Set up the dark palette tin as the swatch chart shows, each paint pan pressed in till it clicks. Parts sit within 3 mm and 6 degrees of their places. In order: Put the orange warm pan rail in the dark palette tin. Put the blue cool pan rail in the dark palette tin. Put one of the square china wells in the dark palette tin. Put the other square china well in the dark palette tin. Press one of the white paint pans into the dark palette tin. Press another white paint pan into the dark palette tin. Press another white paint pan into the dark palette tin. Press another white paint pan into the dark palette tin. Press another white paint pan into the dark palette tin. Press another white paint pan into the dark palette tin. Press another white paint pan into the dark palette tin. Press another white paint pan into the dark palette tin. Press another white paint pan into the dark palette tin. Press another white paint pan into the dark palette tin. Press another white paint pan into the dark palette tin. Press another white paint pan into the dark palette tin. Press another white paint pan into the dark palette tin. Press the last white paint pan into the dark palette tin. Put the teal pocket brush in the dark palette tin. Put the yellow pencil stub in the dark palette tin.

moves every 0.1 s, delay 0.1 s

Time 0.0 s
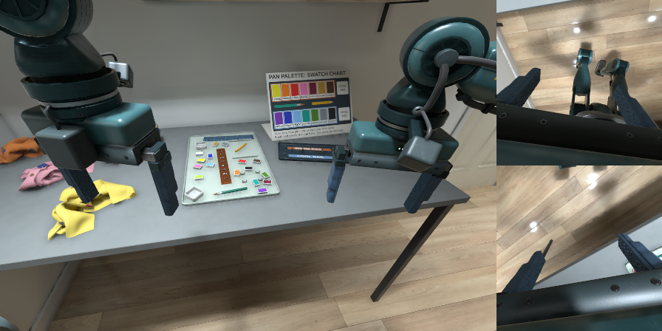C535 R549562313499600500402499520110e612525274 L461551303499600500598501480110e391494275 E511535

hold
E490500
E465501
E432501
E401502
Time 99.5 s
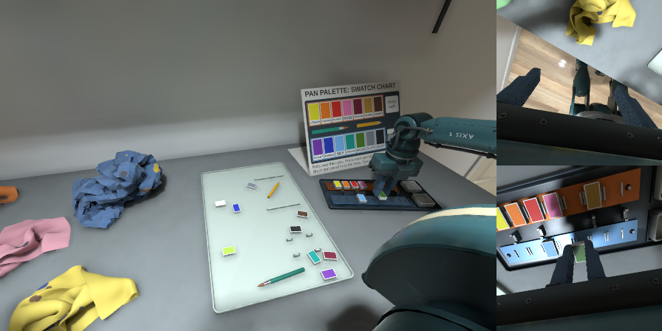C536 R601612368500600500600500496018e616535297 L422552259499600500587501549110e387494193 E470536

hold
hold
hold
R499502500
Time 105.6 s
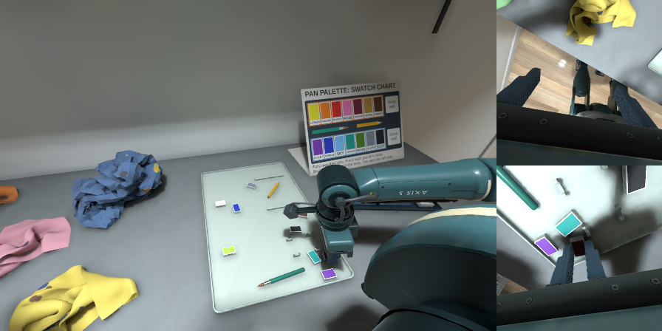C536 R549616321517598499508500600018e611546305 L422552259499600500587501549110e387494193 E470536

hold
R500492500
R502484502500501500500
R510479512500507500500
R520480523500514500500
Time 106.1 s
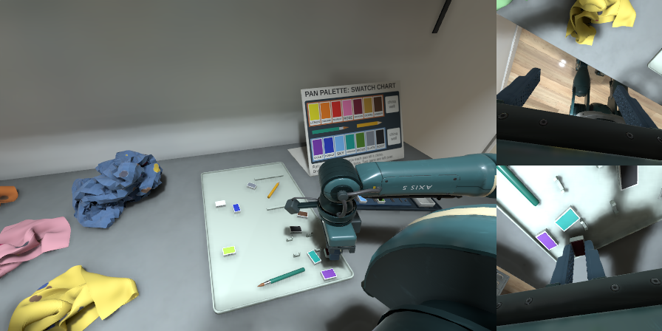C536 R551611323517598498512500599018e612542304 L422552259499600500587501549110e387494193 E470536

R531488536500523500500
R539496546500530500500
R542500549500535500500
R542500548501536499500
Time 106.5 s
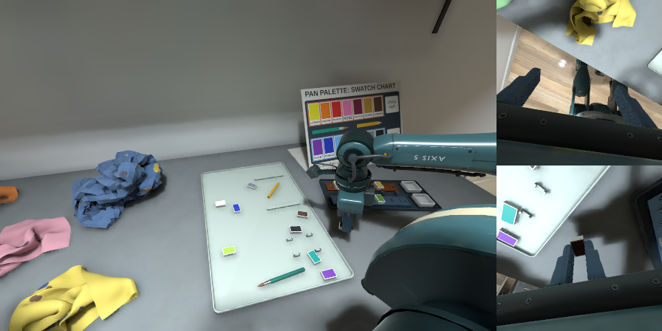C536 R566607341514598490552501586018e615535299 L422552259499600500587501549110e387494193 E470536

R540500546501536499500
R539500547501536499500
R539500548501536499500
R539501548501535499500
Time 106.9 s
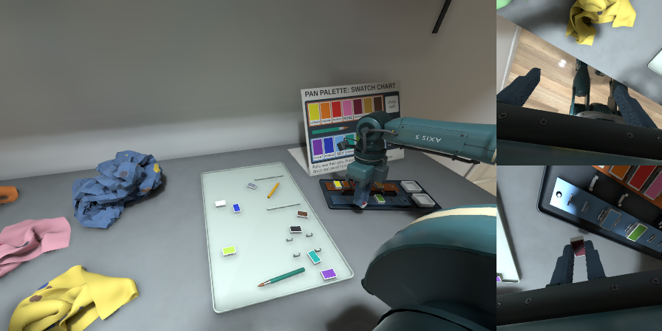C536 R584607360508598484588501547018e613540303 L422552259499600500587501549110e387494193 E470536

R538501547501533499500
R536502545501530499500e478526526
R529506536500524499500
R520511525501517499500
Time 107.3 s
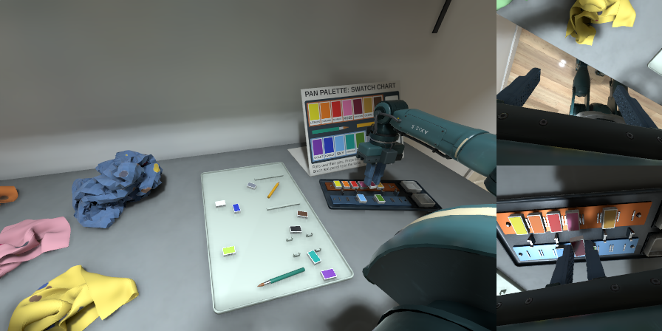C536 R599608378500598482600501504018e604551313 L422552259499600500587501549110e387494193 E470536

R510511513501510499500
R504505505
R500501502500500499500
hold
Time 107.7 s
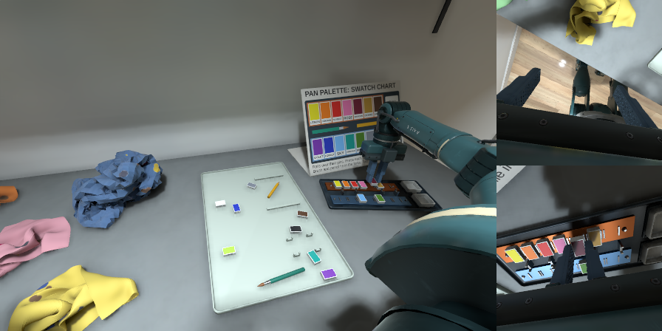C536 R602611382499599483600500495018e601553316 L422552259499600500587501549110e387494193 E470536

hold
hold
R499502499
R498504499
R499505500
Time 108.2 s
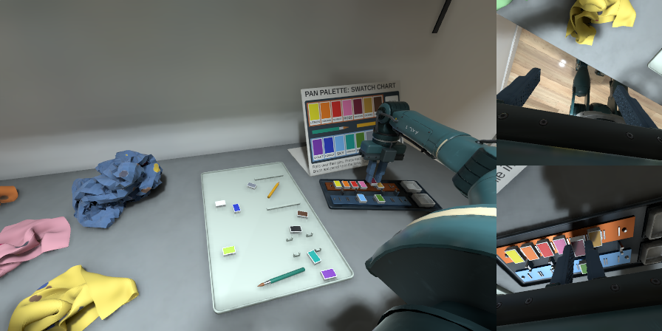C536 R602612382499598483600500496018e601554316 L422552259499600500587501549110e387494193 E470536

R499505500
R500506500
R500506500
hold
